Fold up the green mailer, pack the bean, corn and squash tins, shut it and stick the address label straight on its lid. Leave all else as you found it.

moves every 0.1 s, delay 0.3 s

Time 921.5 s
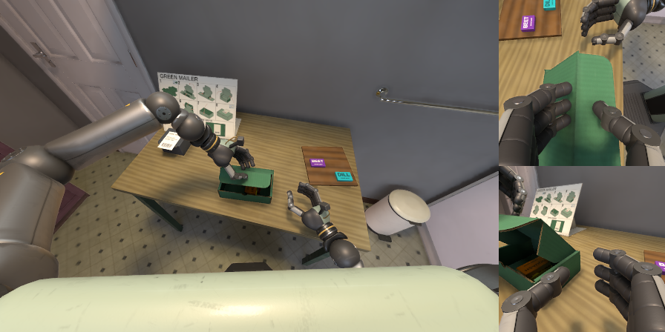C553 R545642326449515585585493553030t500476645i523523647m500523647r477523647e629596216 L496620335564577492481506402026t500523645i523479646m500479646r477480646e388572301

R501508537493478493500e493515543
R497508535494480494500e484526544
R494507535494481495500e477527552 Lr500499500
R490507535494481495500e472523562 Lr500501500
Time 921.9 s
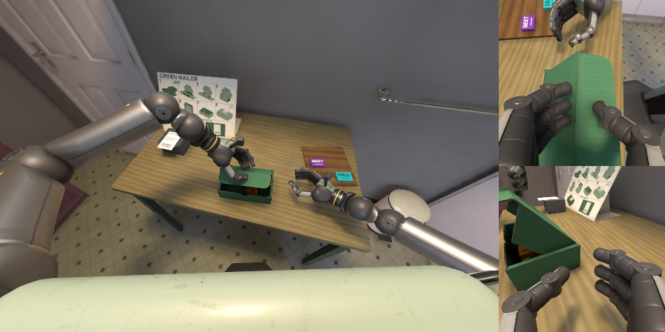C553 R547646343424530557558492581030t500476645i523523647m500523647r477523647e634593238 L496620335564577492481505402026t500523645i523479646m500479646r477480646e388572301

R486506535495481495500e467516570 Lr500501500
R474505538496484495500e461508573
R460504541497489496500
R452505536498492497500
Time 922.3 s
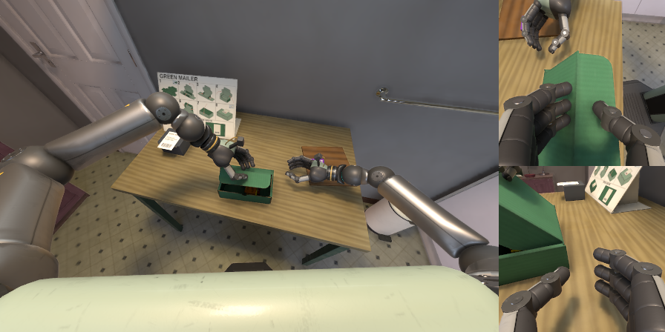C553 R544649356414537535536496593030t500476645i523523647m500523647r477523647e626601256 L496620335564577492481505402026t500523645i523479646m500479646r477479646e388572301

R448505528498493497500 Lr500499500
R450505518499495497500
R452505509
R456505503
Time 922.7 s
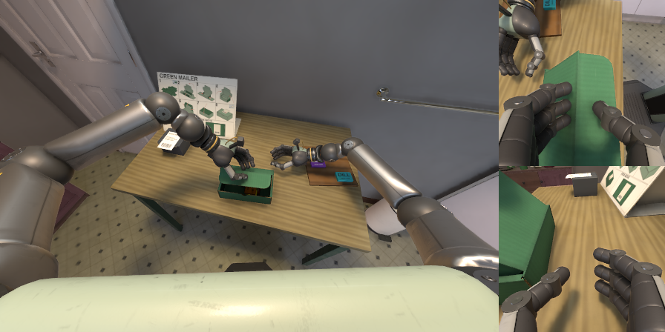C553 R524652373411543517518500598030t500476645i523523647m500523647r477523647e603602290 L496620334564577492481505402026t500523645i523479646m500479646r477479647e388572300

R462505501500501500500
R471503500
R478502497 Lr500501500
R485501496
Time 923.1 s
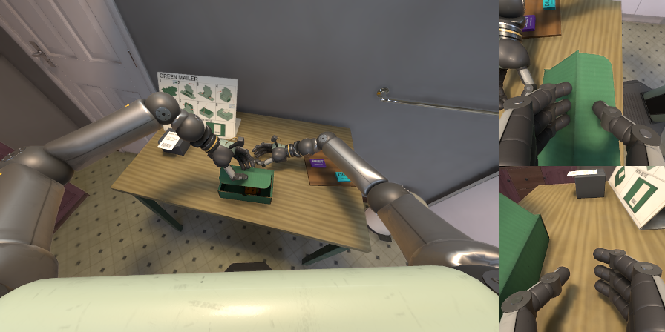C553 R507655376411544515516500599030t500476645i523523647m500523647r477523647e594604296 L496620334564577492481505402026t500523645i523479646m500479646r477478647e388572300

R490501495
R494500496
hold
hold
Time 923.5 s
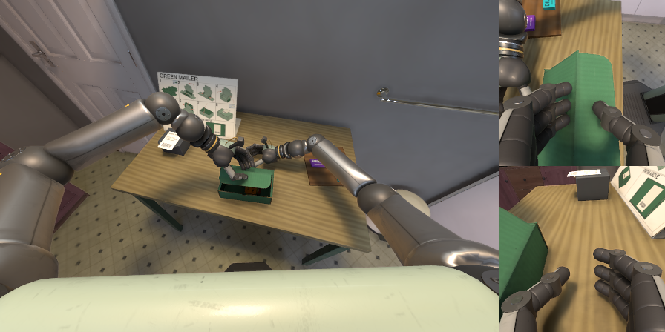C553 R498656376411544515517500599030t500476645i523523647m500523647r477523647e588606296 L496620334564577492481505402026t500523645i523479646m500479646r477478647e388572300

Lr500502500
hold
L499501498505500499500
L498502497512499498500
L497502496516499498500
L497503496517499497500
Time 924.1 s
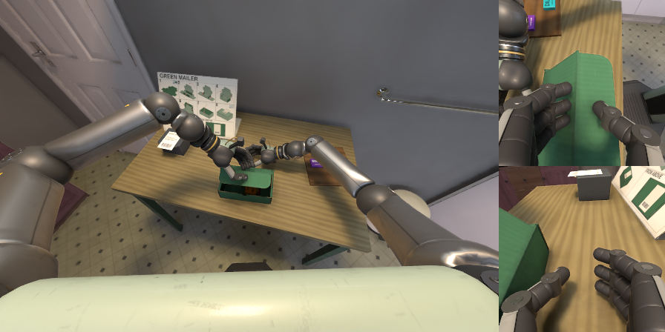C553 R497656375411544515517500599030t500476645i523523647m500523647r477523647e588607296 L496620335564577492481505402026t500523645i523479646m500479646r477479647e388572300

L497505496516498497500
L496506496516498497500
L497507495517498497500r500500499
L498507495518499497500r500500499
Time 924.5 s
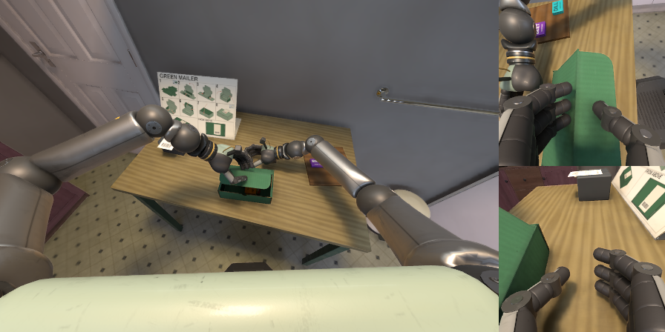C553 R497656375411544515517500599030t500476645i523523647m500523647r477523647e588607296 L495621334566574508483526405026t500523645i523479646m500479646r477480647e382575294

L498508495519499497500r500500499
L498509495520499497500r500500501
L498511494521500497500t500501501r500500501e487515469
L499512494521500497500
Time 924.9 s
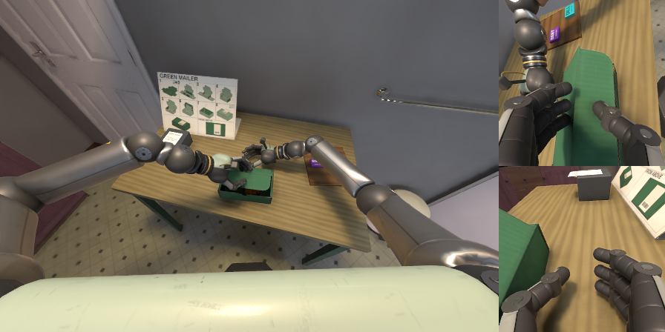C553 R497656375411544515517500599030t500476645i523523647m500523647r477523647e588607296 L494623333569567527486549414025t500522645i523479646m500479646r477479646e375580285

L499512495521499497500
L499512495521499497500t500502501
L499515495521500497500
L498517495521500497500r500501499
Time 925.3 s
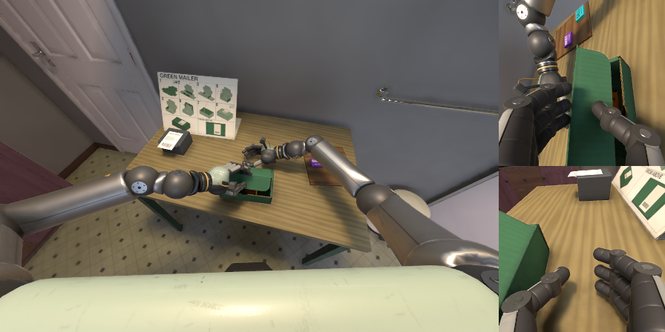C553 R497656376411544515517500599030t500476645i523523647m500523647r477523647e588607297 L494627331572552545489573433025t500522645i523479646m500479646r477479647e370586272

R500499499 L498518495521499497500t500503501
L498519494519499497500
L498516494512499498500
Rt500499500 L499511496504499500500
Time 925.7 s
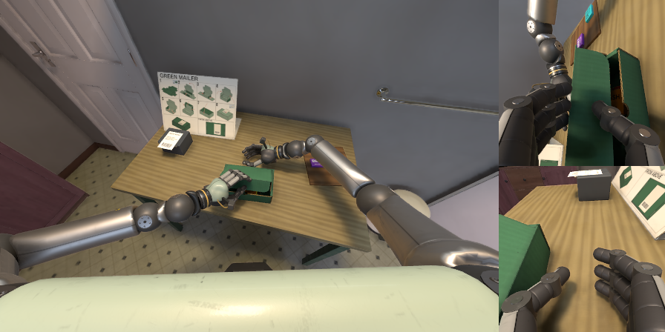C553 R497656376411544515517500599030t500476645i523523647m500523647r477523647e588607297 L494633328575531559493591460025t500522645i523479646m500479646r477478647e370597258

L499506498r500502499
hold
Lr500503499
L500500500t500502500
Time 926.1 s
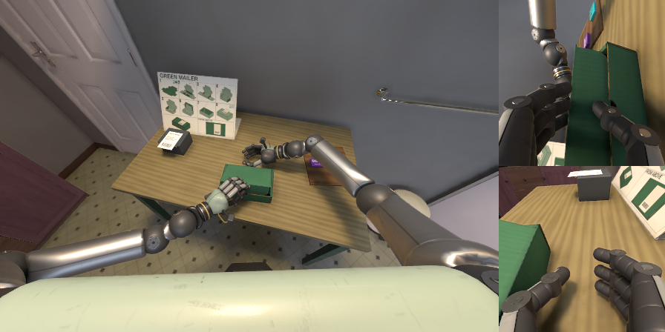C553 R497656376411544515517500599030t500476645i523523647m500523647r477523647e587607297 L493638326575521563496596473026t500523645i523479646m500479646r477478647e372601254

Lm500500501
L500499500495499500500r500504499
L500498499489499501500
L500497499487499502500
Rt500499500 L501497499486500502500t500499500
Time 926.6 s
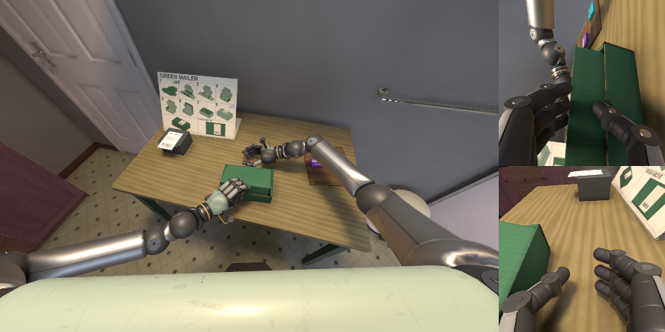C553 R497656376411544515517500599030t500476645i523523647m500523647r477523647e587607297 L493639326575521563495596473027t500523645i523479646m500479646r477478647e372601254

L501498498486500502500e497487515
L500498497485500502500r500505500
L500501496484500502500t500499500
Rt500499500 L500505495483500503500m500500499r500506499
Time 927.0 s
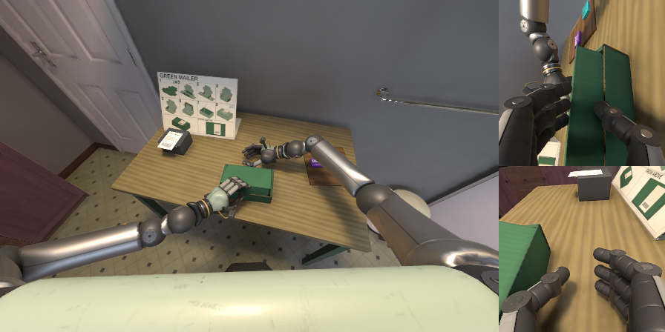C553 R497656376411544515517500599030t500476645i523523647m500523647r477523647e587607297 L493638326574534559494590456028t500524645i523479646m500479647r477478646e370598257

L500509495486500502500
L500512495491500501500r500506498
L500514495495500501500
L500512496
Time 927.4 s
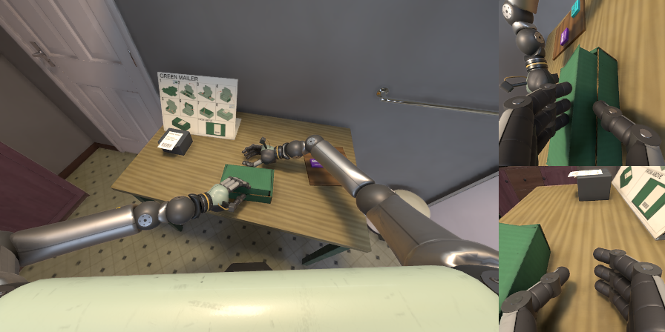C553 R497656376411544515517500599030t500475645i523523647m500523647r477523647e587607297 L493639325572549549491577437027t500523645i523479646m500479647r477478647e369593263

L501510497r500506498
L501507497
Rt500501500 L501504498r500507498
hold
